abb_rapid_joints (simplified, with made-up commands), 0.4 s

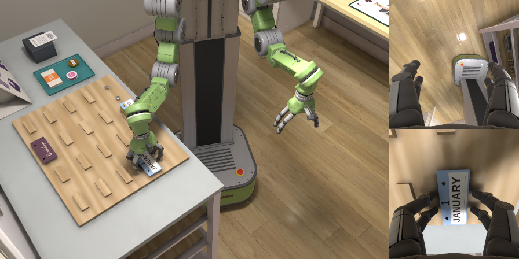R joints 25 -19 45 87 121 147 -20, 395 -345 34, 0 0 -100, -43 90 0, 68, tips 18 -42 147, 18 42 146, -18 42 146, -18 -42 147. L joints 7 -43 82 73 59 -147 142, 395 235 98, 0 0 -100, 0 -100 0, 126, tips 18 74 147, 18 -74 147, -18 -74 147, -18 74 147. Torso joints 713. Base. Camera 1338 -324 1285, -64 11 -76, 20 98 -2
T_ROB_R: MoveAbsJ [25.2,-19.1,44.8,86.5,120.9,146.7,-19.7], v10, fine, tool0;
T_ROB_R: g_MoveTo 68.3;
T_ROB_R: Set_thumb [18.4,-42.2,146.7];
T_ROB_R: Set_index [18.4,42.1,146.4];
T_ROB_R: Set_middle [-18.4,42.1,146.4];
T_ROB_R: Set_ring [-18.4,-42.2,147.0];
T_ROB_L: MoveAbsJ [6.8,-43.2,82.5,72.8,59.0,-146.5,142.1], v10, fine, tool0;
T_ROB_L: g_MoveTo 126.1;
T_ROB_L: Set_thumb [18.4,74.0,146.6];
T_ROB_L: Set_index [18.4,-74.1,146.5];
T_ROB_L: Set_middle [-18.4,-74.1,146.5];
T_ROB_L: Set_ring [-18.4,74.1,146.5];
Set_torso [712.6];
Set_base [0.0,0.0,0.0];

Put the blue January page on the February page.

T_ROB_R: g_MoveTo 55.6;
T_ROB_R: Set_thumb [18.4,-35.1,146.8];
T_ROB_R: Set_index [18.4,33.7,146.4];
T_ROB_R: Set_middle [-18.4,33.7,146.5];
T_ROB_R: Set_ring [-18.4,-34.3,146.1];
Set_base [0.1,0.1,0.0];
